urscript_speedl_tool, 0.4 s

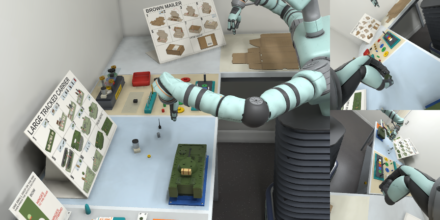R 265 716 1842, 0 100 0, -65 0 -76, 0, tips 18 37 68, 15 40 104, 5 36 62. L -33 791 1259, -1 100 0, -3 0 -100, 15, tips 13 -26 104, 17 -53 105, 3 -54 105. Base. Camera 919, -4 52 85, 100 9 0

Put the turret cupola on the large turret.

speedl(in_tool([0.000, 0.001, 0.000, 0.00, 0.00, 0.00]), a=5) # right
rq_move(255) # right
set_thumb([0.000, 0.000, 0.000]) # right
set_index([0.000, 0.000, 0.000]) # right
set_middle([0.000, 0.000, 0.000]) # right
speedl(in_tool([0.027, 0.220, 0.002, 0.01, 0.01, -0.63]), a=5) # left
rq_move(254) # left
set_thumb([0.000, 0.000, 0.000]) # left
set_index([0.000, 0.000, 0.000]) # left
set_middle([0.000, 0.000, 0.000]) # left
set_base([0.000, 0.000, 0.000])
